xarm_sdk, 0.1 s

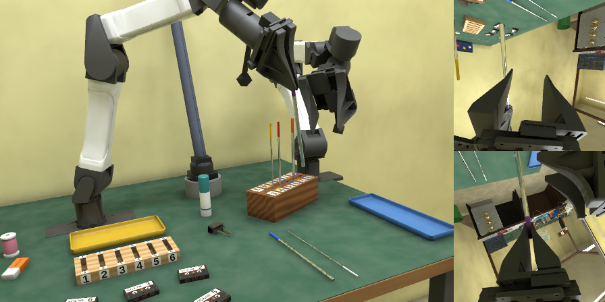R 312 96 1076, 65 45 -61, -36 89 27, 7. L 307 179 981, 58 -69 -44, 80 58 15, 55. Camera 987 -324 1137, -90 37 -23, 39 92 -6
right.set_servo_cartesian([312.0, 96.1, 1076.0, 156.0, 47.9, -176.4])
right.set_gripper_position(81)
left.set_servo_cartesian([307.1, 179.1, 980.8, 161.2, 62.5, 109.0])
left.set_gripper_position(621)

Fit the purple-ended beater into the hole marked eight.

right.set_servo_cartesian([284.4, 119.7, 1069.5, 161.5, 51.9, -165.8])
right.set_gripper_position(0)
left.set_servo_cartesian([302.9, 198.2, 967.4, 164.6, 54.5, 110.9])
left.set_gripper_position(713)
